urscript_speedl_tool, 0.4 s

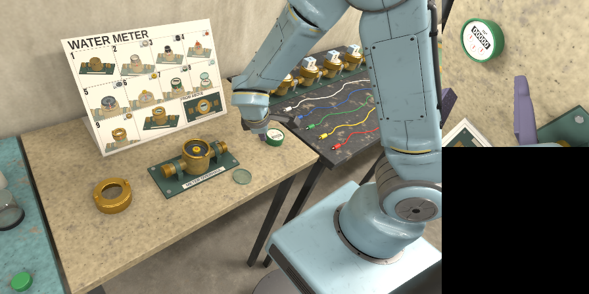R 178 508 585, 38 88 28, -3 31 -95, 67. Camera 579, 8 69 72, 99 -11 0

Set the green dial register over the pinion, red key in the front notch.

speedl(in_tool([0.074, -0.033, 0.067, 0.30, 0.59, -1.09]), a=5)
rq_move(17)
